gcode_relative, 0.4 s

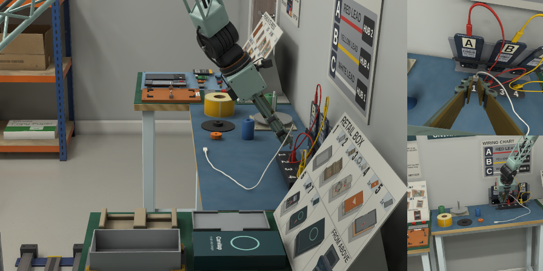R 808 588 87, 57 -1 -82, -1 -100 0, 16. Camera 446 -1164 738, 7 93 -35, 100 -7 2

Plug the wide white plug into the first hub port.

G91 G1 X0.2 Y-0.2 Z-15.0 A-0.7 B0.1 C0.0 S0.3
